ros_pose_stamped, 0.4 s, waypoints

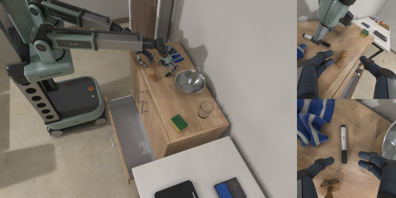R 769 -409 763, 36 -5 -93, 42 -88 21, 54, tips 0 -37 134, 12 35 135, -12 35 135. L 628 -362 808, 38 -78 -50, -77 -57 30, 66, tips 0 42 145, 12 -41 147, -12 -41 147. Camera 256 -1270 1849, 22 51 -83, 94 -33 5
right_pose: {position: {x: 0.7693, y: -0.4091, z: 0.7630}, orientation: {x: 0.955, y: 0.230, z: 0.174, w: 0.069}}
right_gripper: {position: 0.0544}
right_thumb: {thumb_x: 0.0000, thumb_y: -0.0367, thumb_z: 0.1340}
right_index: {index_x: 0.0115, index_y: 0.0349, index_z: 0.1349}
right_middle: {middle_x: -0.0115, middle_y: 0.0349, middle_z: 0.1349}
left_pose: {position: {x: 0.6280, y: -0.3616, z: 0.8077}, orientation: {x: 0.803, y: -0.324, z: 0.371, w: 0.335}}
left_gripper: {position: 0.0658}
left_thumb: {thumb_x: 0.0000, thumb_y: 0.0424, thumb_z: 0.1454}
left_index: {index_x: 0.0115, index_y: -0.0406, index_z: 0.1466}
left_middle: {middle_x: -0.0115, middle_y: -0.0406, middle_z: 0.1466}

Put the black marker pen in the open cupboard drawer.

right_pose: {position: {x: 0.7748, y: -0.4099, z: 0.7316}, orientation: {x: 0.955, y: 0.230, z: 0.174, w: 0.069}}
right_gripper: {position: 0.0460}
right_thumb: {thumb_x: 0.0000, thumb_y: -0.0310, thumb_z: 0.1313}
right_index: {index_x: 0.0115, index_y: 0.0296, index_z: 0.1311}
right_middle: {middle_x: -0.0115, middle_y: 0.0296, middle_z: 0.1311}
left_pose: {position: {x: 0.6385, y: -0.3832, z: 0.7847}, orientation: {x: 0.803, y: -0.324, z: 0.371, w: 0.335}}
left_gripper: {position: 0.0512}
left_thumb: {thumb_x: 0.0000, thumb_y: 0.0342, thumb_z: 0.1454}
left_index: {index_x: 0.0115, index_y: -0.0326, index_z: 0.1466}
left_middle: {middle_x: -0.0115, middle_y: -0.0326, middle_z: 0.1466}
